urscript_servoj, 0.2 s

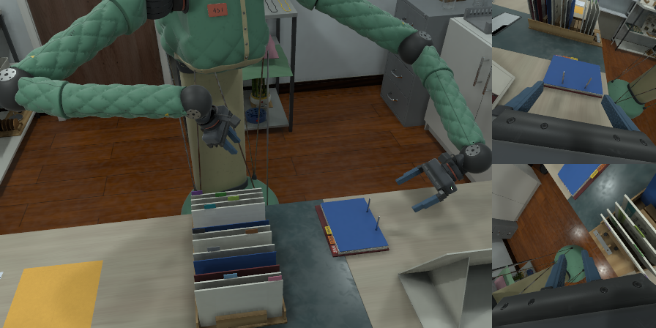R joints 65 61 -77 126 94 -65 10, 590 -163 267, -8 50 -86, 74 -55 -39, 29. L joints 58 44 -71 66 129 -79 82, 857 282 127, -23 -81 -54, -96 27 0, 110. Torso joints 778. Base. Camera 1575 -504 1012, -74 28 -62, 38 92 -3
servoj([1.1421, 1.0658, -1.3446, 2.1984, 1.6365, -1.1347, 0.1782]) # right
rq_move(188) # right
servoj([1.0107, 0.7614, -1.2320, 1.1567, 2.2503, -1.3747, 1.4337]) # left
rq_move(0) # left
set_torso([0.778])
set_base([0.000, 0.000, 0.0000])

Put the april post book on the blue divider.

servoj([1.1882, 1.0769, -1.3517, 2.1999, 1.6041, -1.2509, 0.0808]) # right
set_base([0.000, 0.000, 0.0002])
